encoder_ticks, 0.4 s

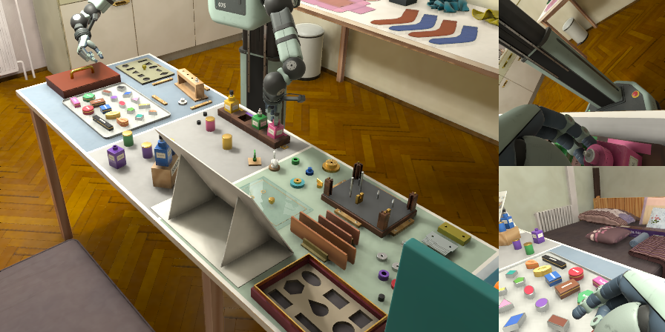R joints 102 77 29 68 -22 -61 -35, 436 -433 116, -15 80 -58, 98 17 -2, 14, tips 12 21 104, 13 58 106, 5 37 62, -9 34 55. L joints 105 23 -29 64 -69 -67 -121, 414 385 83, 0 1 -100, 80 60 1, 18, tips 14 -22 105, 20 -56 105, 5 -51 105, -9 -36 47. Torso joints 742. Base. Camera 1749 1196 942, -69 -47 -56, -57 82 0
3203,2927,2378,2824,1795,1358,1651,14,12,21,104,13,58,106,5,37,62,-9,34,55,3246,2309,1719,2773,1268,1290,671,18,14,-22,105,20,-56,105,5,-51,105,-9,-36,47,742,0,0,2048

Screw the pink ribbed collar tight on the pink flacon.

3207,2928,2375,2826,1796,1359,1650,14,12,21,104,12,58,105,5,37,62,-9,34,55,3266,2333,1736,2786,1282,1290,708,28,13,-17,105,20,-62,105,5,-59,105,-9,-35,49,742,0,0,2048
